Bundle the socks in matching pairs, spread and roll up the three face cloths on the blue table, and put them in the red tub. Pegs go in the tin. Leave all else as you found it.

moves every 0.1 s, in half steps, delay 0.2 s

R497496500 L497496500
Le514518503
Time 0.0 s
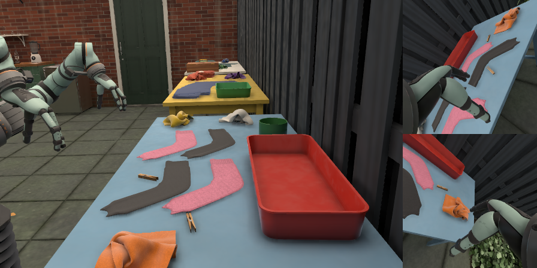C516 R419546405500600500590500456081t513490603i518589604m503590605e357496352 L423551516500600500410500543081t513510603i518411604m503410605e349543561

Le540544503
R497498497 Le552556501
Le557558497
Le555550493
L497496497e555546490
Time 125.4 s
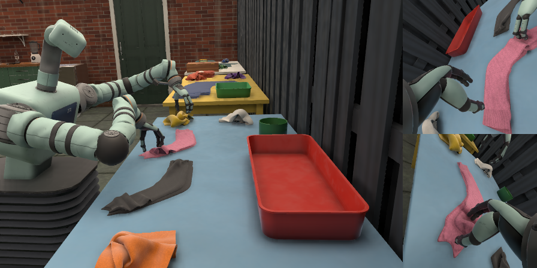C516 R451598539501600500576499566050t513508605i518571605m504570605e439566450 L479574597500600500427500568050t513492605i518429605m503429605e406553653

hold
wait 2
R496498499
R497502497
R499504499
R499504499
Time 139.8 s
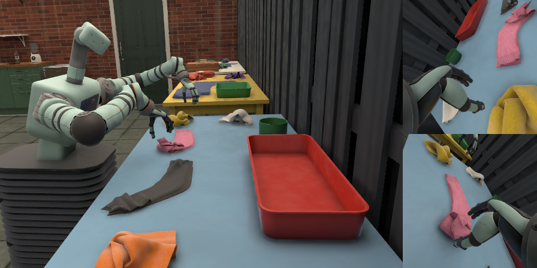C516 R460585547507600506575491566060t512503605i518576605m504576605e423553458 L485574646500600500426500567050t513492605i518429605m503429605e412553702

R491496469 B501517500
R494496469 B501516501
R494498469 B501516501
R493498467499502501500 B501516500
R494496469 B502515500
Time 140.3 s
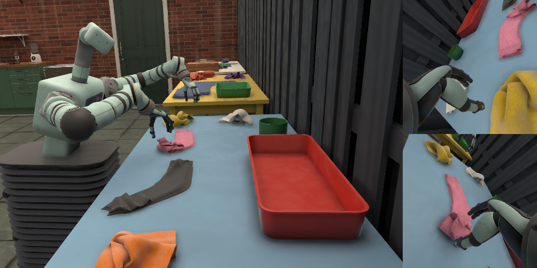C516 R460585548507600506574491566060t512503605i518576605m504576605e413550461 L487574657500600500426500567050t513492605i518429605m503429605e413553713

R494498469500500500500 B502515500
R494500469 B501514500
R494496472 B501514500
R493496470 B501514500
R493498473 B501513500
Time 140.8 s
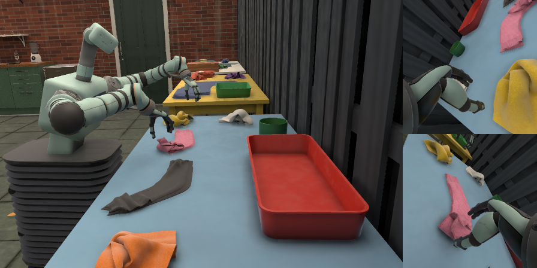C516 R460585548506600506575491566060t512503605i518576605m504576605e406547464 L488574664500600500426500567050t513492605i518429605m503429605e414553719

R494498475 B501513501
R496498476 B501512501
R496498476 B501512500
R496496476 B501511500
R496496479 B501510500
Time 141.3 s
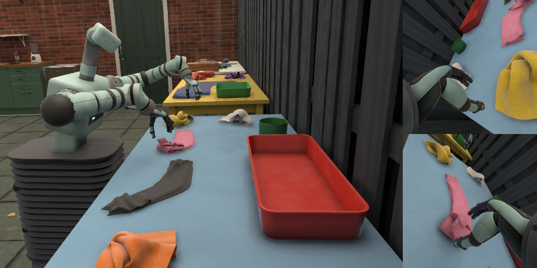C516 R460585548506600506575491566060t512503605i518576605m504576605e397541470 L489574672500600500426500567050t513492605i518429605m503429605e415553728

R494498480 B501510500
R494498480 B501510500
R496496482 B501509501
R496496484 B500508501
R496498484 B500507500
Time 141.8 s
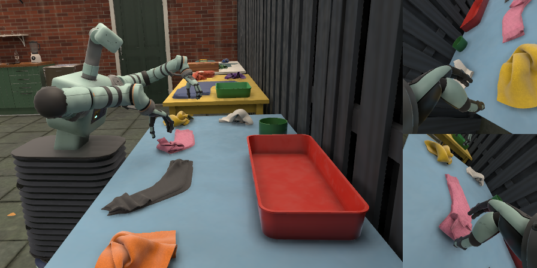C516 R460585548506600506575491566060t512503605i518576605m504576605e393537474 L489574677500600500426500567050t513492605i518429605m503429605e416553733

R494498486 B501506500
R496498487 B501506500
R497498489 B500505500
R497498492 B500504500
R496496493 B500504500
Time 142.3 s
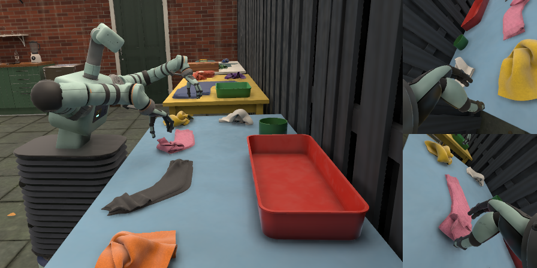C516 R460585548506600506575491566060t512503605i518576605m504576605e390533478 L490574681500600500426500567050t513492605i518429605m503429605e416553736

R497496492
R497498494 B500502500
hold
hold
R499496499
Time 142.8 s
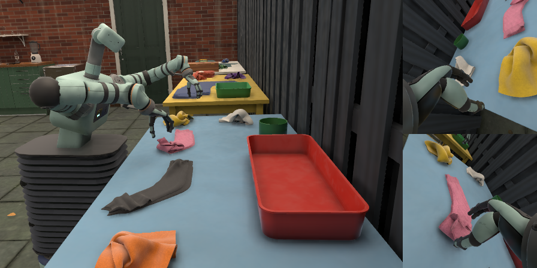C516 R460585548506600506575491566060t512503605i518576605m504576605e388532480 L490574683500600500426500567050t513492605i518429605m503429605e416553738

hold
hold
hold
R499500499503500497500 L494494494500504500500
R500504497504500496500t500505500i500497500m500498500 L489490489500510500500
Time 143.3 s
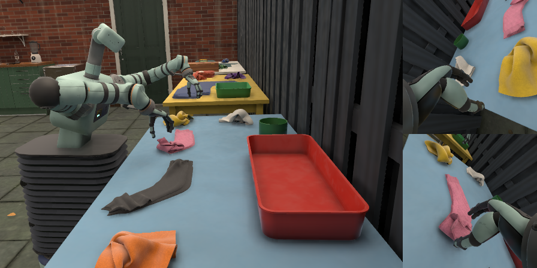C516 R460585548506600506575491566060t512503605i518576605m504576605e388532480 L490574683500600500426500567050t513492605i518429605m503429605e416553738

R504506496506498491500t500502500i500498500 L486488483500518500500
R506510494508498489500t500504500i500498500 L483486477500522500500
R504514493511498486500t500510500i500494500m500496500 L479484473500528500500
R504518493513498484500t500499500i500499500m500499500 L476482470500534500500
R504522496514496486500t500497500i500501500 L479482470500536500500
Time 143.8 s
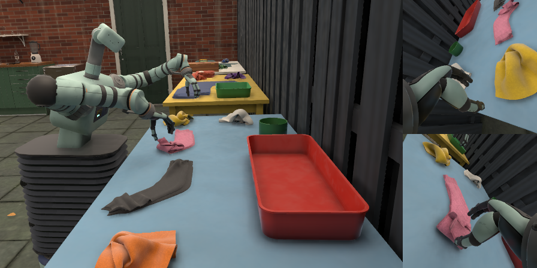C516 R462587548513598512573482566054t513507605i518573605m504574605e386530480 L487572679500600500436500577050t513492605i518429605m503429605e418553738

R501522499513498487500 L483484475500534500500
R500522497508500489500 L486484477499534501500
R497522500506500491500 L486486480499534501500
R497520500504500496500 L487490484500530500500
R499516501504500496500 L491490489500524500500
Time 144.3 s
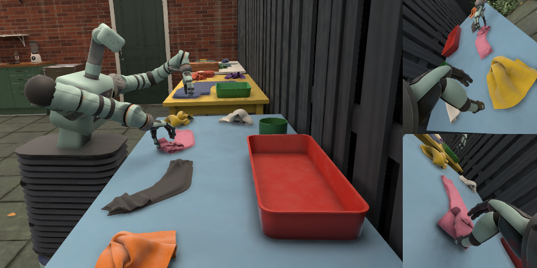C516 R463594547525594523569466564054t513506605i518573605m504573605e385530480 L482568672500600500466500594050t513492605i518429605m503429605e423554734

R499512501 L493492490500518500500
R496508501501500499500 L494496494500512500500
L496496499499506499500
hold
R499498501 L499498501500500500500
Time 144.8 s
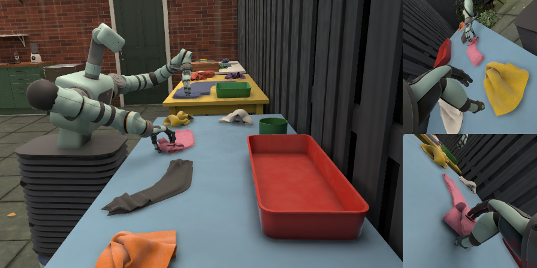C516 R463598547527593526568463563055t512506605i518573605m504573605e386533479 L481566669500600500483500599050t513492605i518429605m503429605e428555732

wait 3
L497496500
Rt500502500i500498500m500497500
Rt500504500i500496500m500495500
R499500501t500504500i500496500
Rt500504500i500496500m500495500
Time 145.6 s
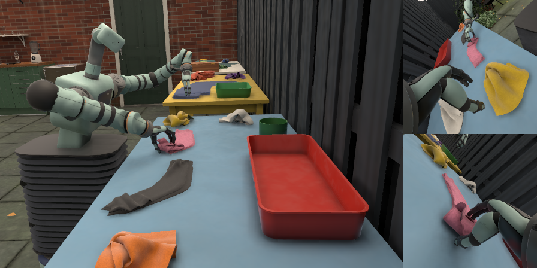C516 R463598547527593525568463564054t513506605i518573605m504572605e386533479 L481566669500600500484500599050t513492605i518429605m503429605e428555732

R497500503t500504500i500495500m500495500
Rt500504500i500495500m500495500
R499500501t500504500i500495500m500495500
R499502501t500504500i500495500m500495500
Rt500504500i500495500m500495500
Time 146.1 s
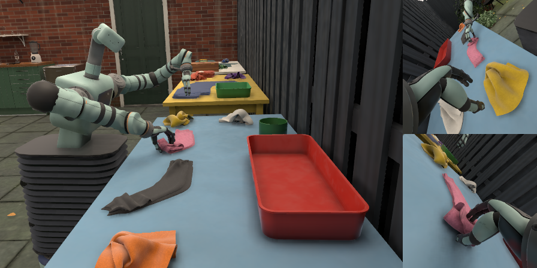C516 R464599548527593525568463564041t513512605i518566605m504564605e386534479 L481566669500600500484500599050t513492605i518429605m503429605e428555732

Rt500504500i500494500m500495500
R499502501501500499500t500504500i500494500m500495500
Rt500505500i500494500m500495500
R499502501t500505500i500494500m500495500
Rt500505500i500494500m500495500
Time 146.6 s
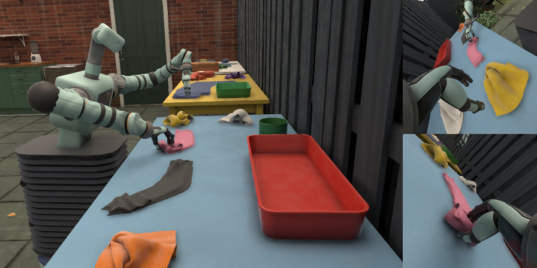C516 R464599548527593526568463563027t513518605i518558606m504557605e386535479 L481566669500600500484500599050t513492605i518429605m503429605e428555732

R499502501t500505500i500494500m500495500
Rt500505500i500493500m500495500
R499502501t500505500i500493500m500494500
Rt500505500i500492499m500494499
Rt500506500i500491498m500493499
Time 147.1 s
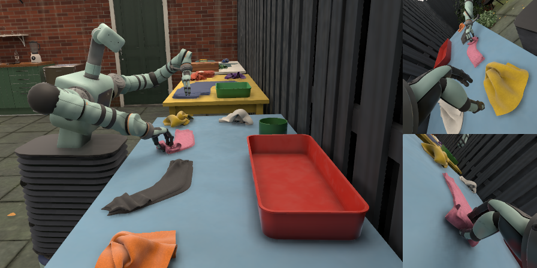C516 R464600548527593526567462564013t513524605i518550606m504550606e387535479 L481566669500600500484500599050t513492605i518429605m503429605e428555732

Rt500502500i500495499m500493499
Rt500502499m500495499
Rt501509498i499492498m500496498
Rt501514496i498489496m500495497
Rt501517495i498488495m500494496
R497500500m500494497
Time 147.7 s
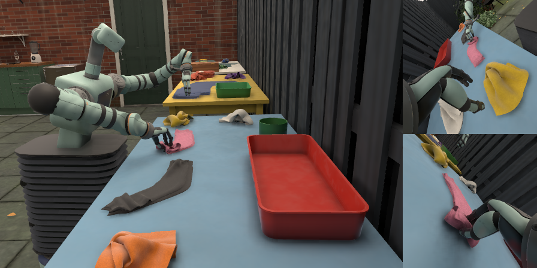C516 R464600548527593526567462563009t513524605i519546607m504546607e387536479 L481566669500600500484500599050t513492605i518429605m503429605e428555732

R497500500497500500500
R497498500496500501500
R497496500496500504500
R497496500496500504500
R497496500497500503500i500489496
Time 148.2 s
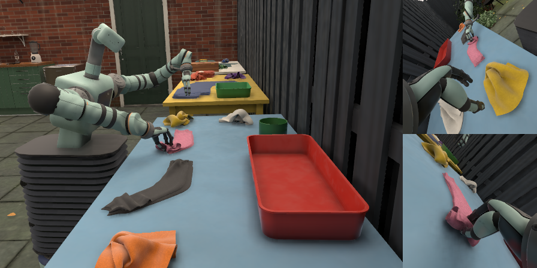C516 R464600548527593525568463564007t511526605i517545606m503547606e387536479 L481566669500600500484500599050t513492605i518429605m503429605e428555732

R497496500497500503500
R497496500
hold
hold
hold
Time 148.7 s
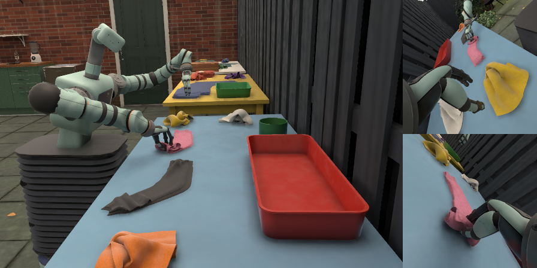C516 R464599548524595522569467565006t512526605i519544606m503547606e387535479 L481566669500600500484500599050t513492605i518429605m503429605e428555732

hold
hold
R497500503
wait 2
R499498501
hold
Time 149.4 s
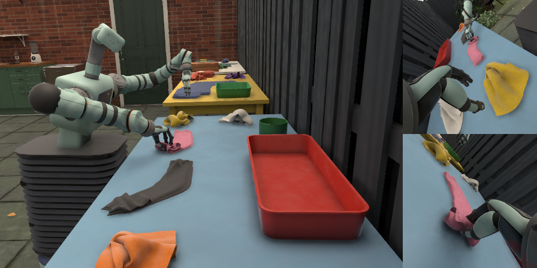C516 R464599548524595522569467565006t512526605i519544606m503546606e387536479 L481566669500600500484500599050t513492605i518429605m503429605e428555732

hold
R499494501497498503500
R500490503494496506500
R501484504490494510500
R503480506487492513500
R504478510483490517500
R507476513479488518500
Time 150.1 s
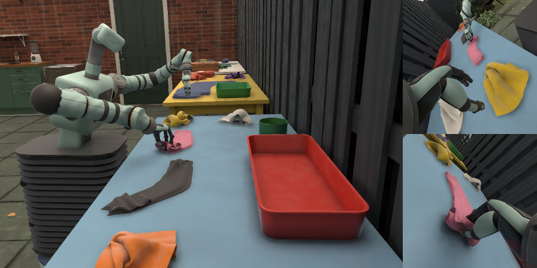C516 R464597549518597517568475569006t512526605i519544606m503546606e390537479 L481566669500600500484500599050t513492605i518429605m503429605e428555732

R510476513477486517500
R509480514477486517500
R507482516477484517500
R510484518477484514500
R511486520477484514500
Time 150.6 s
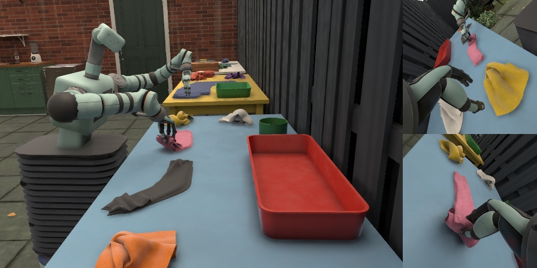C516 R466592551501600501562498579006t512526605i519544606m503546606e400543480 L481566669500600500484500599050t513492605i518429605m503429605e428555732

R510486521476484516500
R510488521475484514500
R510492521476484513500
R510496521476484513500
R510498521473484510500
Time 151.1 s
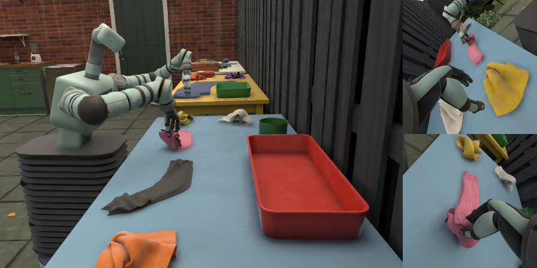C516 R469589556488597478547525585006t512526605i519543606m503546606e419547488 L481566669500600500484500599050t513492605i518429605m503429605e428555732

R510500521472484509500
R509502523473486510500
R509502523475486509500
R509502523475484509500
R509504523475484509500
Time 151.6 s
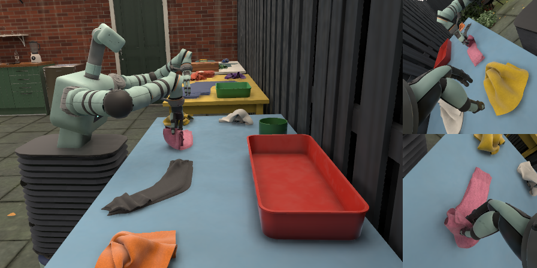C516 R472589561483587453530550581006t512526605i519543606m503546606e435545501 L481566669500600500484500599050t513492605i518429605m503429605e428555732

R507504521473486507500
R506508520472486506500
R506512520472486506500
R503514517476490504500
R501514513480492503500
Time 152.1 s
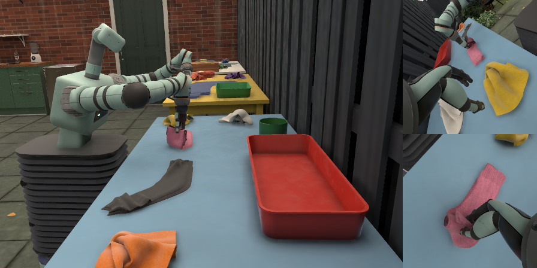C516 R475591567485570430515571569006t512526605i519543606m503545606e445541517 L481566669500600500484500599050t513492605i518429605m503429605e428555732

R500510508484492501500
R500506506490494501500
R500502503
hold
hold
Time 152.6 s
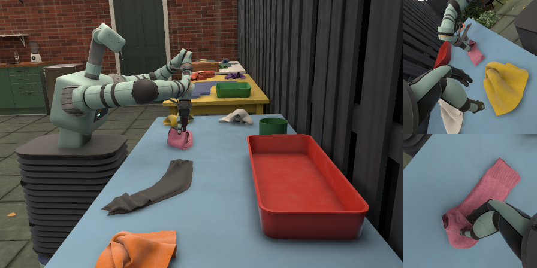C516 R476594570489556418507583555006t512526605i519543606m503545606e450541528 L481566669500600500484500599050t513492605i518429605m503429605e428555732

hold
hold
hold
R497496497
hold
R497498497
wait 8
Rt502513496i498493497m500497498
Rt501506498i499502499m500503499
Rt501498499i499511500m500510500
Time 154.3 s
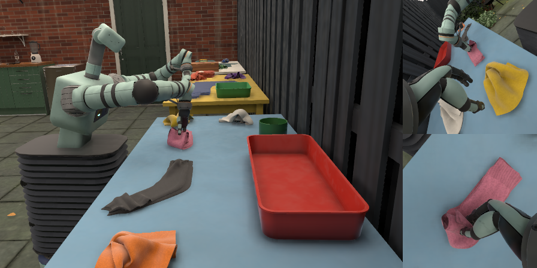C516 R476595570489556418507583555006t512526605i519543606m503545606e450541528 L481566669500600500484500599050t513492605i518429605m503429605e428555732

Rt501496500i500513500m500510500
Rt501495500i500512499m500509500
Rt500497500i500506500m500504500
Ri500501500m500501500
hold
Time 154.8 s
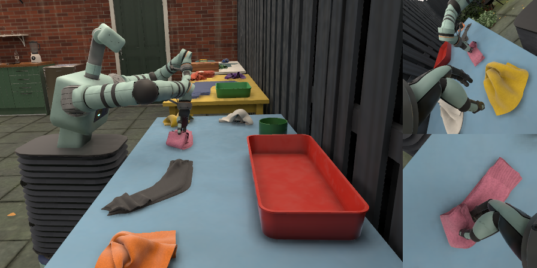C516 R476595570489556418507583555022t513522605i518557605m503557605e450541528 L481566669500600500484500599050t513492605i518429605m503429605e428555732

hold
R500490506501500499500
R500484514504498499500
R499480521507496499500
R499474527508494497500t500497500i500503500m500503500
R499470518514494497500t500492500i500508500m500508500
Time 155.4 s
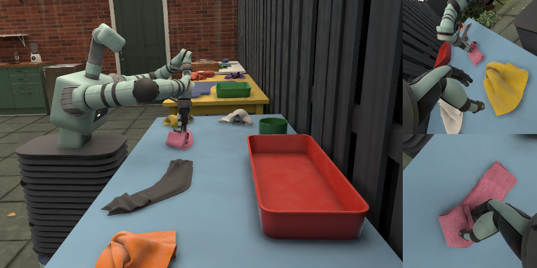C516 R477593572490558419507582557022t513522604i518557605m503557605e450540528 L481566669500600500484500599050t513492605i518429605m503429605e428555732

R497468506521494499500t500487500i500513500m500513500
R497470497527496499500t500483500i500516500m500516500
R497470494531498497500t500485500i500514500m500514500
R497474494533498498500t500491500
R497478494533496498500
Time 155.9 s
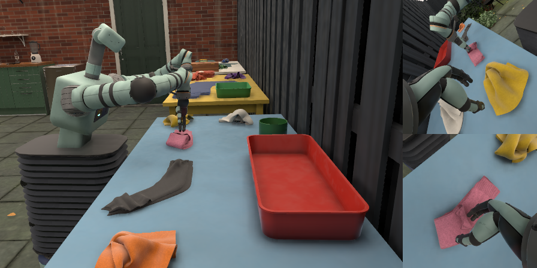C516 R477585576496574433506567574057t513505605i518574606m503574605e448539522 L481566669500600500484500599050t513492605i518429605m503429605e428555732

R496484493530496499500
R497490492530498499500
R497494489533500498500
R497496483531500500500
R497498480531498500500
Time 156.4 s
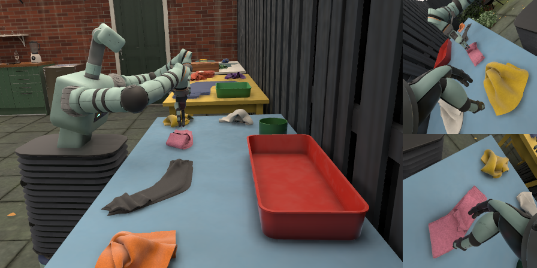C516 R477582575499591459504541591065t513501605i518578605m503578605e442546510 L481566669500600500484500599050t513492605i518429605m503429605e428555732

R497498477533498498500
R497496475531498500500
R497496472531498500500
R497498469531498500500e465540468
R497498469530498499500
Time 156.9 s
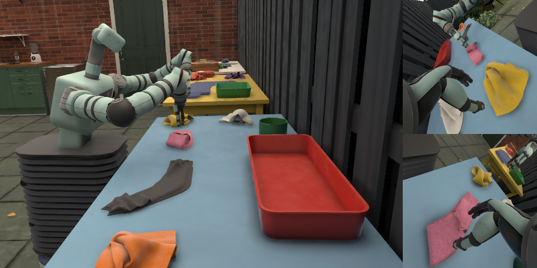C516 R476582570500599485503515599065t513501605i518578605m503578605e435553501 L481566669500600500484500599050t513492605i518429605m503429605e428555732

R497498472527498499500
R497498475523500500500
R499500482516500501500
R499500487510498501500
R499498493506500500500
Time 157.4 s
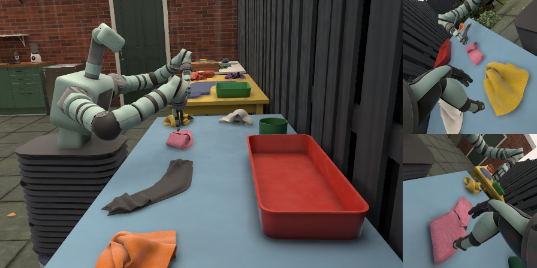C516 R476582564501599510502490599065t513501605i518578605m503578605e425561492 L481566669500600500484500599050t513492605i518429605m503429605e428555732

hold
R497496500
hold
hold
hold
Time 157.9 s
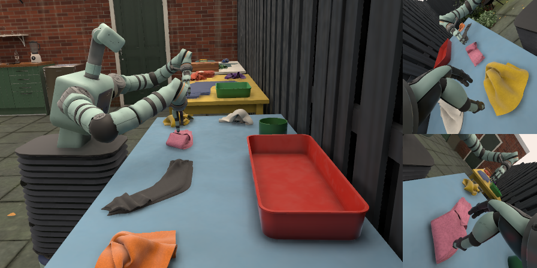C516 R476582563500599514502486599065t513501605i518578605m503578605e423563491 L481566669500600500484500599050t513492605i518429605m503429605e428555732

hold
R499498501
hold
R497496500
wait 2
R497498497501502499500
R496500493504508499500
R493504490508512500500
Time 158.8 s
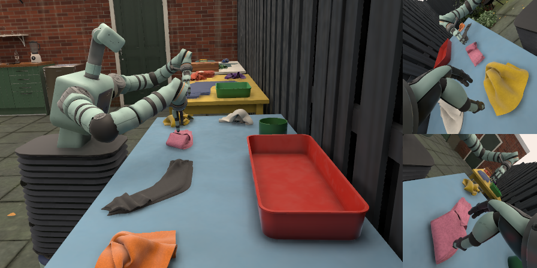C516 R476582563500599514502486599065t513501605i518578605m503578605e423563491 L481566669500600500484500599050t513492605i518429605m503429605e428555732

R490510487511516500500
R493516484514520497500
R493524487516524496500
R494530489517524497500
R496534493517520497500
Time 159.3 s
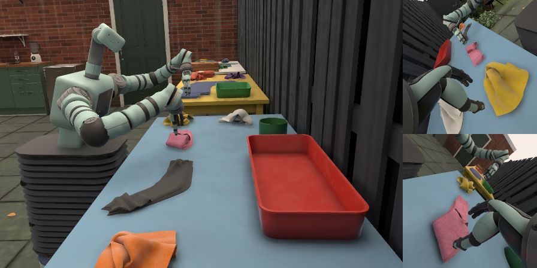C516 R475586560505597523516476596065t513501605i518578605m503578605e413567486 L481566669500600500484500599050t513492605i518429605m503429605e428555732

R497536497511514497500
R499534501508508497500
R499526501507504499500
R499518501506502497500
R499508501
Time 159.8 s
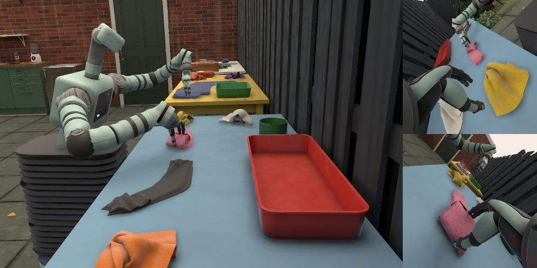C516 R475595559511594533529465589065t513501605i518578605m503578605e406574484 L481566669500600500484500599050t513492605i518429605m503429605e428555732

hold
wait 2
R497498500t500504500i500496500m500495500
R499498501
R499498501t500504500i500496500m500495500
R499498501499500501500t500504500i500496500m500495500
